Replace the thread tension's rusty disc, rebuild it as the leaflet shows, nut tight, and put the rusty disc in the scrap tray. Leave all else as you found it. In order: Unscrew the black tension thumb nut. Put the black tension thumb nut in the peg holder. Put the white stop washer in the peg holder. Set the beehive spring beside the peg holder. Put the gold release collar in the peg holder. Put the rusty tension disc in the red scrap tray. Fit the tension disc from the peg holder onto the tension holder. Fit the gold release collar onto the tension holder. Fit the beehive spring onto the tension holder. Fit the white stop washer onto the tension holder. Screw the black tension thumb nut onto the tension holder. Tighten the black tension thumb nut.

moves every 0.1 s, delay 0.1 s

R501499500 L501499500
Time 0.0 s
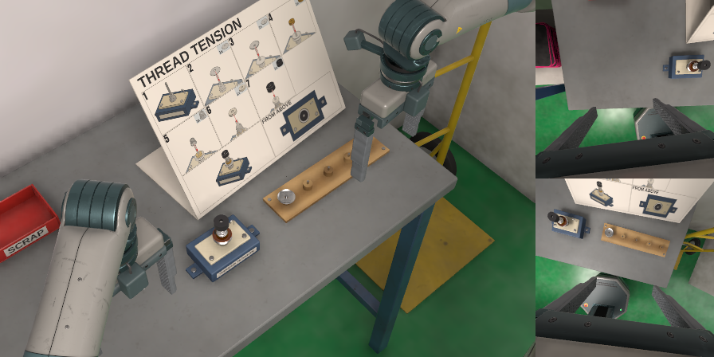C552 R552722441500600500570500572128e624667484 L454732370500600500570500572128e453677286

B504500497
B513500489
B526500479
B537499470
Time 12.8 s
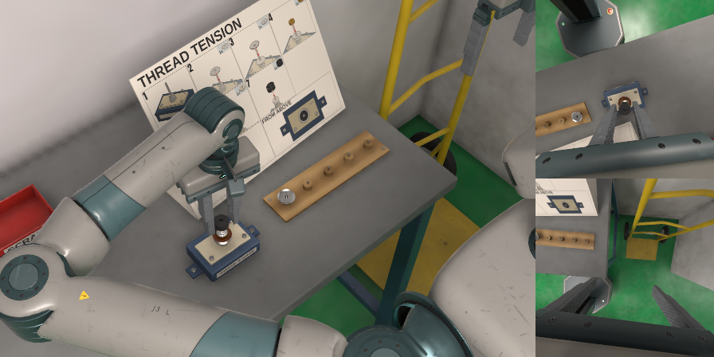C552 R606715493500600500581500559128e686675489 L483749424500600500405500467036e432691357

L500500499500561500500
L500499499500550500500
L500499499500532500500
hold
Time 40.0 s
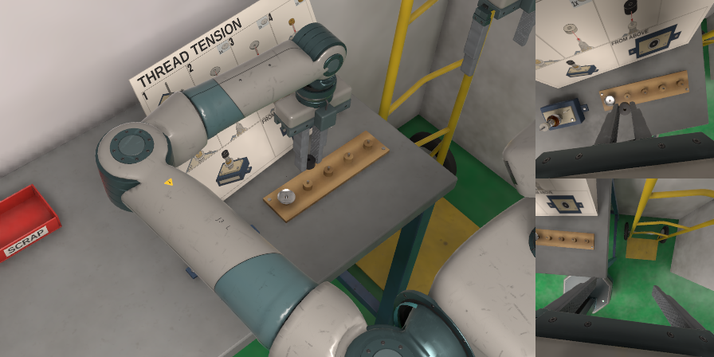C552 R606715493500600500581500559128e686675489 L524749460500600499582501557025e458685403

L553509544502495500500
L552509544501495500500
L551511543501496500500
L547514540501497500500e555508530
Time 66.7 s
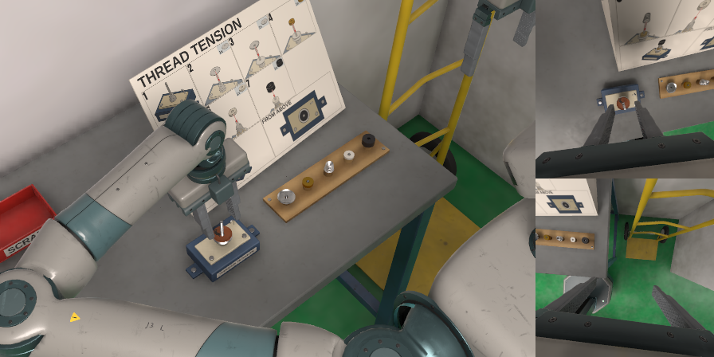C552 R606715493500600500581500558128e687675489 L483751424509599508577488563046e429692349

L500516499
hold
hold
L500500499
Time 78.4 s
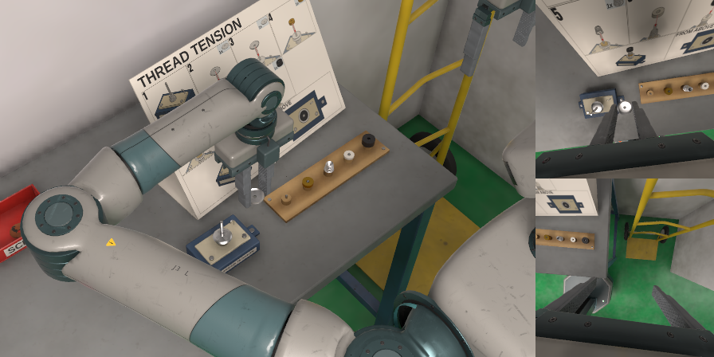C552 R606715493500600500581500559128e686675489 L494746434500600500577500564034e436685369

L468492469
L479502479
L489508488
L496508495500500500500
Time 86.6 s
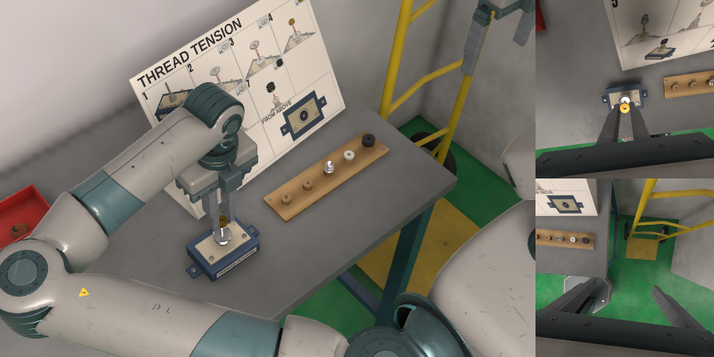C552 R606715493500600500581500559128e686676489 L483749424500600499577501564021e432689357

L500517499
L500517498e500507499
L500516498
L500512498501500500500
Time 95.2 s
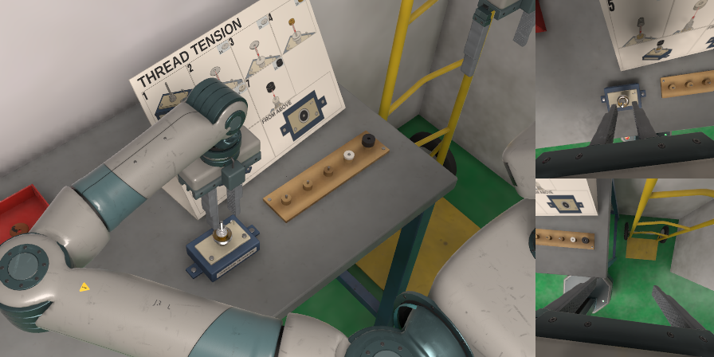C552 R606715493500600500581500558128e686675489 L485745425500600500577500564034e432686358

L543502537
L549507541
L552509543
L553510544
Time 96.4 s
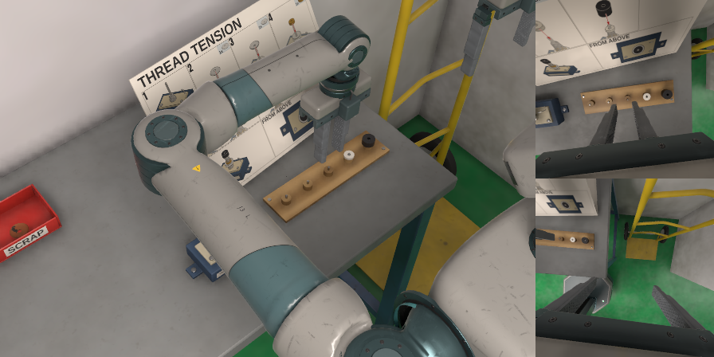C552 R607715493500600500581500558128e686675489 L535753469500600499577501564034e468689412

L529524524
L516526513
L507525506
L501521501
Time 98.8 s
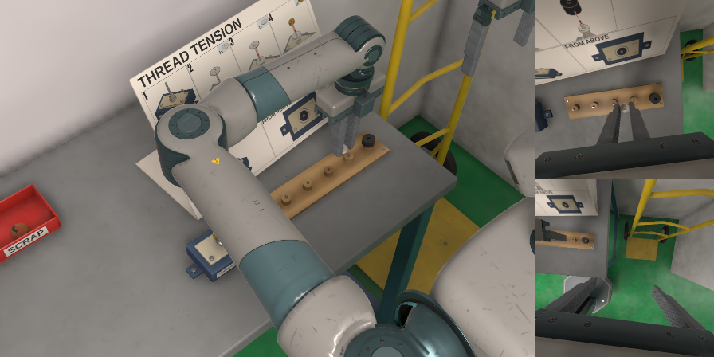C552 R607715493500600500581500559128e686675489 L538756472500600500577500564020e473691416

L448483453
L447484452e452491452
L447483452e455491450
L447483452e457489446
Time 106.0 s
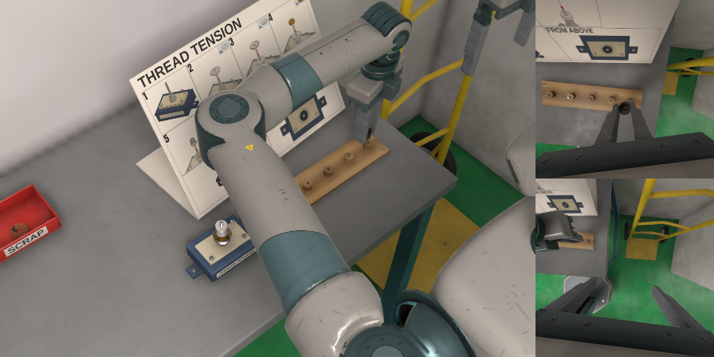C552 R607715493500600500581500559128e686675489 L550757482499600500556500583024e489692425

L452485457500476499500
L451486456499476500500
L451487456499476500500
L451487456499476500500
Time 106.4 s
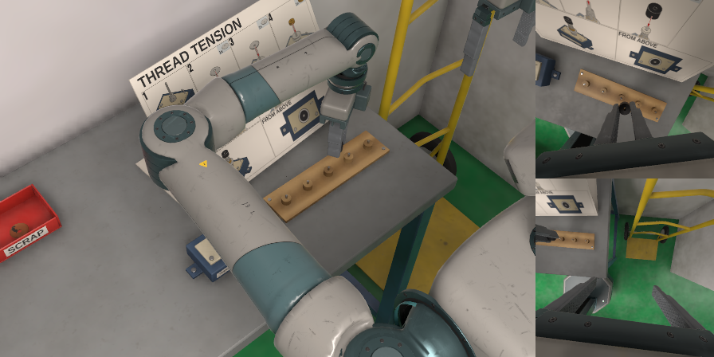C552 R606715493500600500581500559128e686675489 L534752468500600501531499595024e471689414

L450487455499476500500
L450486455499476500500
L450486455499476500500e459490452
L450486455499476500500
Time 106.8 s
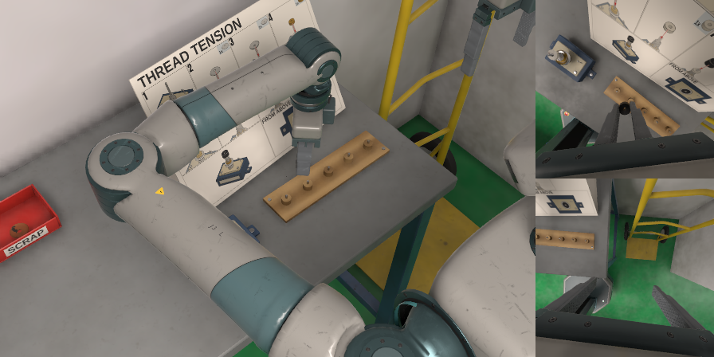C552 R606715493500600500581500559128e686675489 L515747452500600501499499600024e452686395

L450487455499476500500
L450486455499476500500
L450487456499478500500
L451489456499482500500
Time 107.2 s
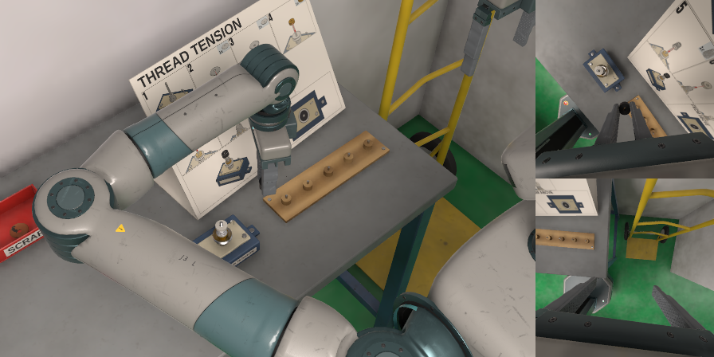C552 R606715493500600500581500559128e686676489 L501743439500600501475499597024e442684381

L455494460499487500500
L462501466
L473507475
L484511485
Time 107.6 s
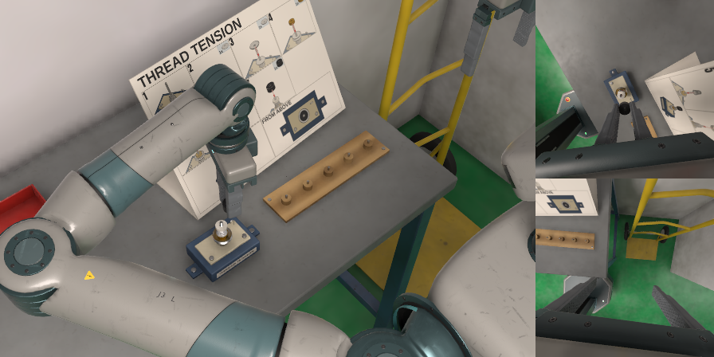C552 R606715493500600500581500559128e686676489 L486742426500600500461500592024e433684362

L493510493
hold
L500502499
hold
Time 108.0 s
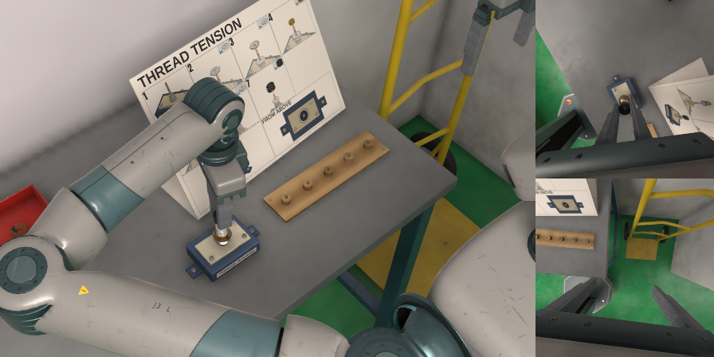C552 R606715493500600500581500558128e686676489 L483745424500600499461500592024e432686357

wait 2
L500502499
L500505499
L500507499
L500508499
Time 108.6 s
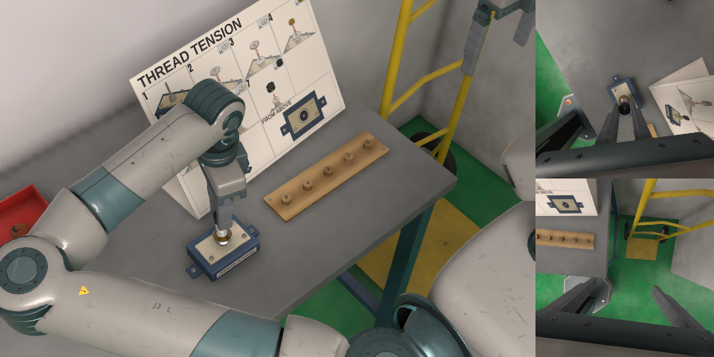C552 R606715493500600500581500559128e686676489 L483746424500600500461500592024e432687357

L500507499
L500506499
hold
hold
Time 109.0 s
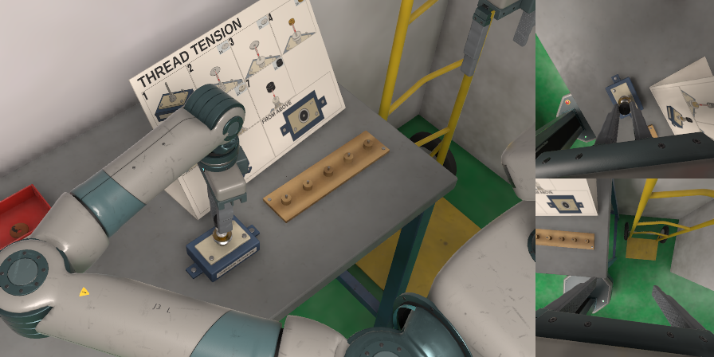C552 R606715493500600500581500559128e686676489 L483749424500600499461500592025e432688357

hold
hold
L500500499501514500500
L500500499501529500500
L500500499500548500500
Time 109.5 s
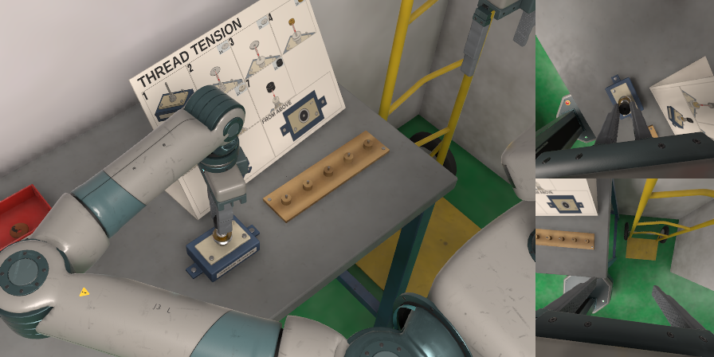C552 R606715493500600500581500559128e686676489 L483749424500600500464500593024e432688357

L500500499500560500500
L500500499500567500500
L500500499500570500500e500501500
L500500499500570500500
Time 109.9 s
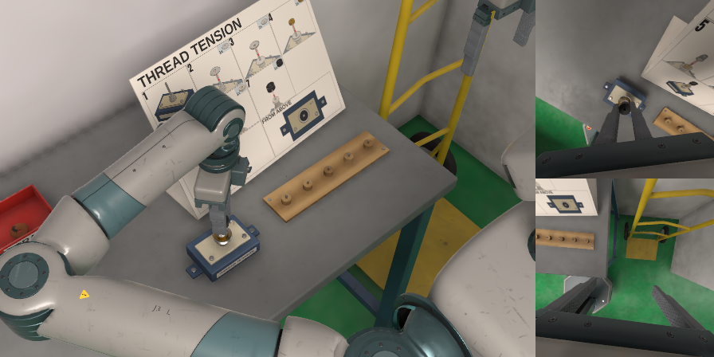C552 R606715493500600500581500559128e686676489 L483749424500600500526500597024e432690357

L500500499500571500500
L500500499500571500500
L500500499500571500500
L500500499500571500500
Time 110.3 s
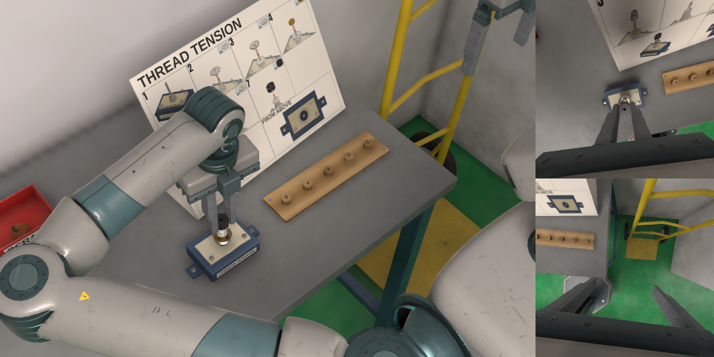C552 R606715493500600500581500559128e686676489 L483749424500600500589500546024e431690357

L500500499500571500500
L500500499500571500500e501501502
L500500499500571500500
L500500499500571501500
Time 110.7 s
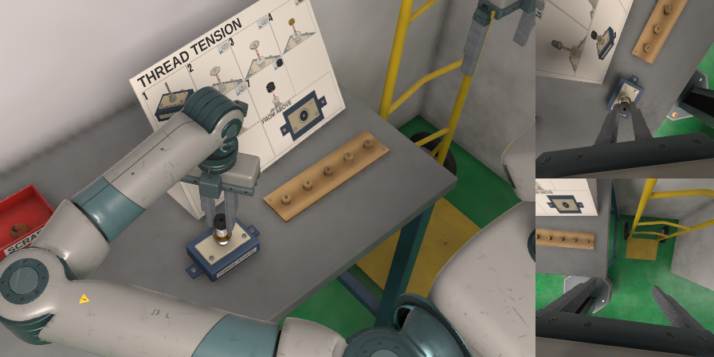C552 R606715493500600500581500559128e686676489 L483749424500600500590500456024e431692357

L500500499500571501500
L500500499500571501500
L500500499500571501500
L501500499500571501500
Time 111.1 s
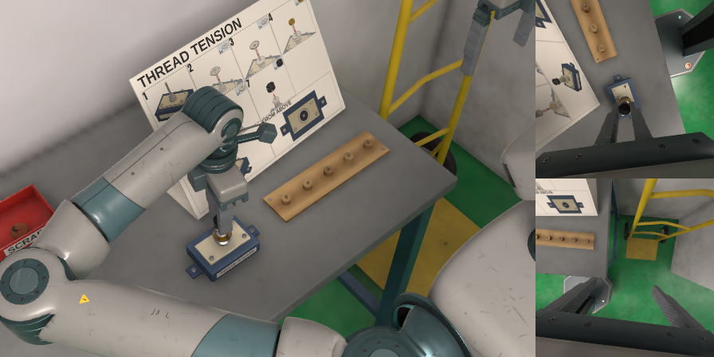C552 R606715493500600500581500559128e686676489 L483749424500600500537500407024e431692357

L501500499500571500500e500500501
L501500499500571500500
L501500499500571500500
L500499498500571500500
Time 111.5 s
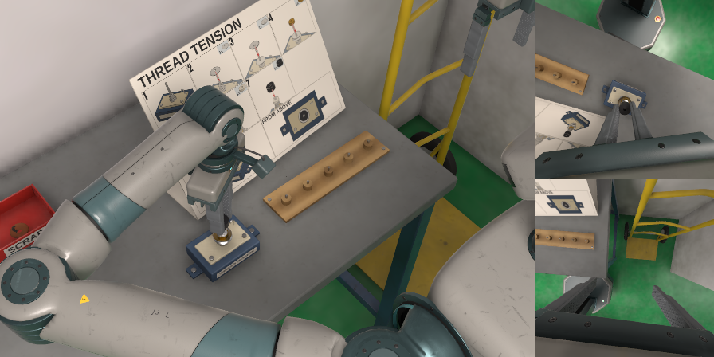C552 R606715493500600500581500559128e686676489 L483749424500600500447500415024e432693357

L500499498500571500500
L500499498500571500500
L500499498500569500500
L500499498500561500500e501501502
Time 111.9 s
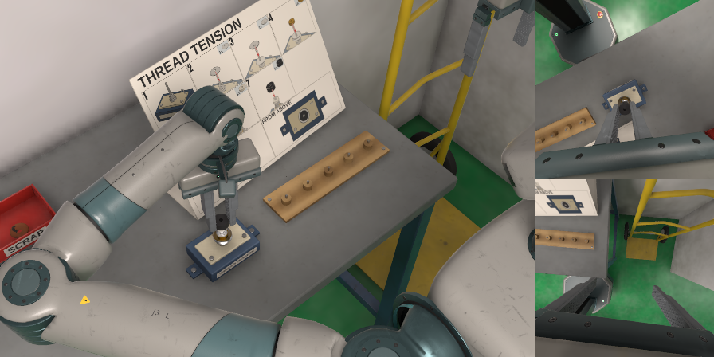C552 R606715493500600500581500558128e686676489 L483749424500600500404500472024e432694357

L500499498500550500500
L500499498500532500500
L500499498500516500512
hold
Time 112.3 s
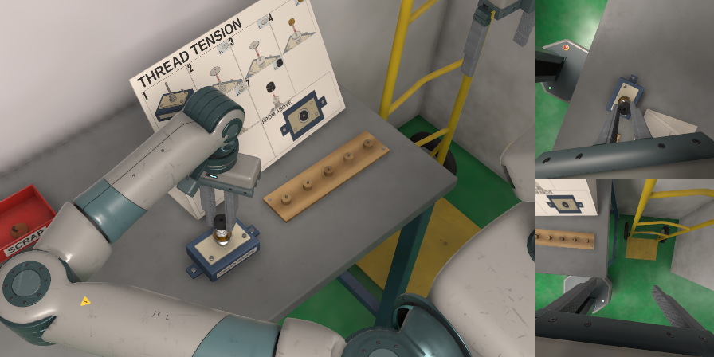C552 R607715493500600500581500558128e686676489 L483749424500600500406500533024e432695357

L500499498500501500500
hold
hold
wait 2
L500499499500486500500
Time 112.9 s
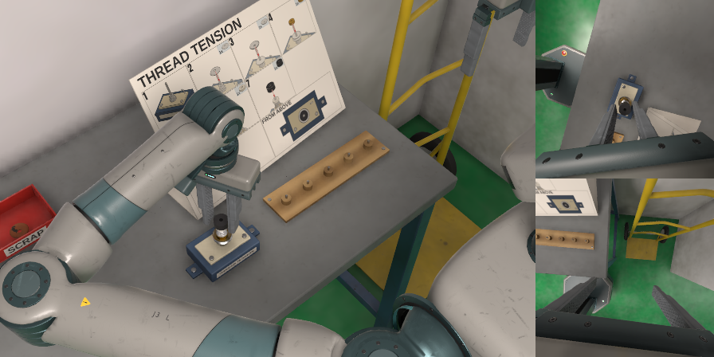C552 R606715493500600500581500559128e686676489 L483749424500600500407500537036e432695357

L500499499500471500500
L500500499500452500500
L500500499500440500500
L500500499500433500500e500495500
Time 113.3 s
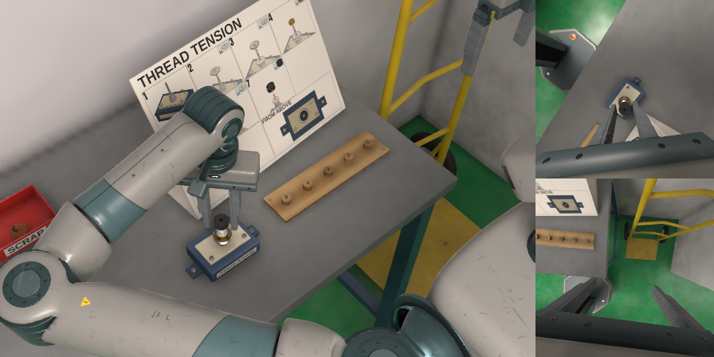C552 R606715493500600500581500559128e686676489 L483749424500600500400500492036e432695358

L500499499501430500500
L500499499501429500500
L500500498500429500500
L500499499500429500500
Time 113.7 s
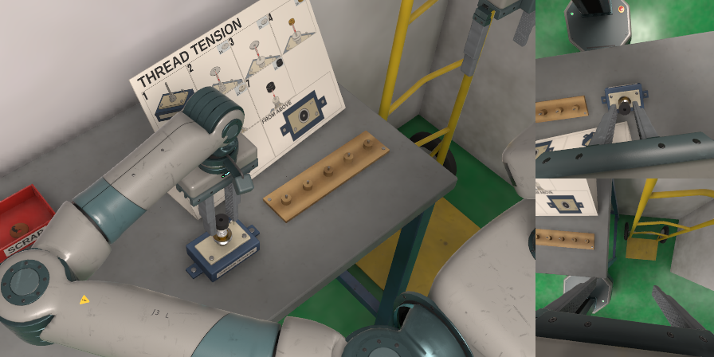C552 R606715493500600500581500559128e686675489 L483749424500600500430500428036e432693357

L500499499500429500500
L500499499500429500500e500496501
L500499498500430500500
L500499499500430500500
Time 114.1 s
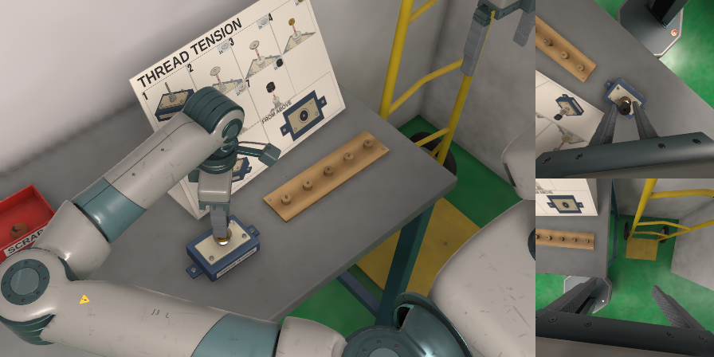C552 R606715493500600500581500559128e686676489 L483749424500600500506500400036e432693357

L500499499500429500500
L500499499500429500500
L500499499500429500500
L500499499500429500500e500496500
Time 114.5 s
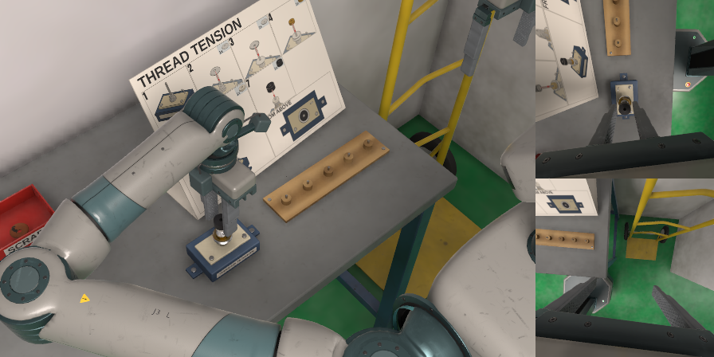C552 R606715493500600500581500558128e686676489 L483749424500600500578500437036e432692357

L501500499500429500500
L500499499501429500500
L500499499501429500500
L500499498500429500500
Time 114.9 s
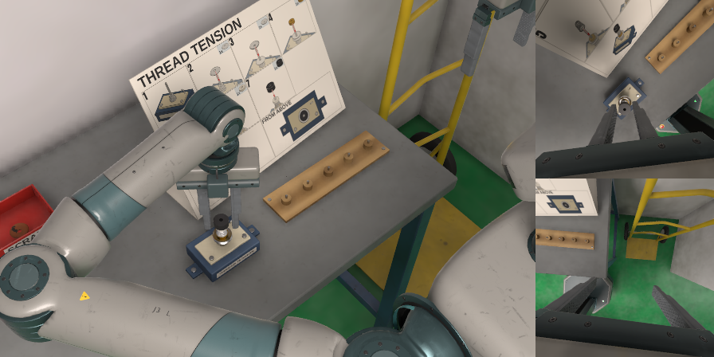C552 R606715493500600500581500559128e686676489 L483749424500600500599500515036e432691357

L500499498500429500500
L500499499500429500500e499496499
L500499499501430500500
L500500499501430500500
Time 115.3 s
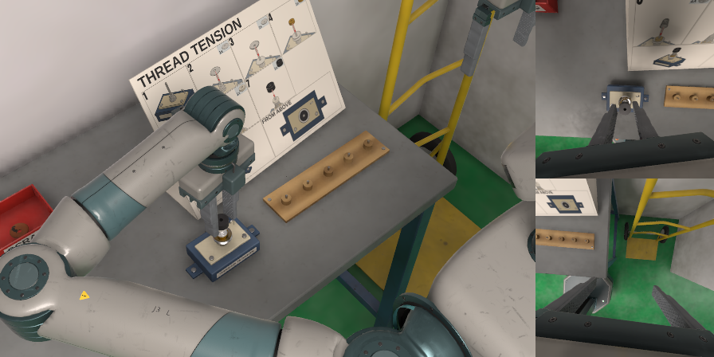C552 R606715493500600500581500559128e686676489 L483749424500600500555501584036e432690357

L501500499501431500500
L500500499500438499500
L500499499500449499500e501497501
L500499499500468500500
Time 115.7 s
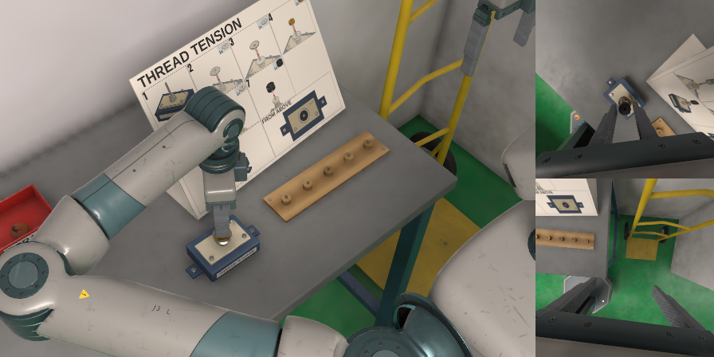C552 R606715493500600500581500559128e686676489 L483749424500600500481500598036e432689357

L500499499501484500500
hold
L500499498500499500464
hold
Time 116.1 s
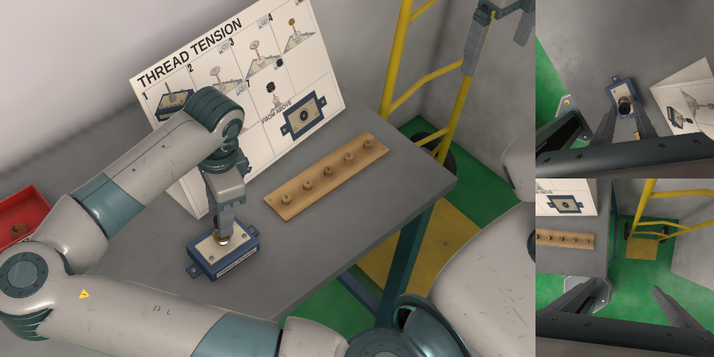C552 R606715493500600500581500558128e686676489 L483749424500600500461500592035e431689357

hold
hold
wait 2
L500499499500514500500
L500499499500529500500
